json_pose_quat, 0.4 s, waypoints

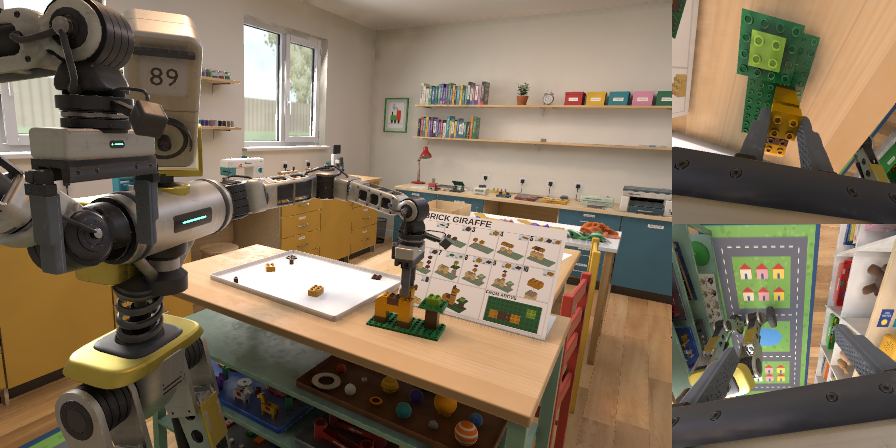R 279 -373 382, 0 0 -100, 0 -100 0, 110. L 478 381 111, 0 0 -100, -11 -99 0, 31. Base. Camera 657 -727 514, -32 92 -21, 94 33 4
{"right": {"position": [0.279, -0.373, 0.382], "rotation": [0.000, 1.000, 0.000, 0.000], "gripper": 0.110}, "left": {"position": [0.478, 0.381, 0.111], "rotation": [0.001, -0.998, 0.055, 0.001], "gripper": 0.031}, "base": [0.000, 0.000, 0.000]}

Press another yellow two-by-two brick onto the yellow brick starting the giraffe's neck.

{"left": {"position": [0.478, 0.381, 0.100], "gripper": 0.021}}
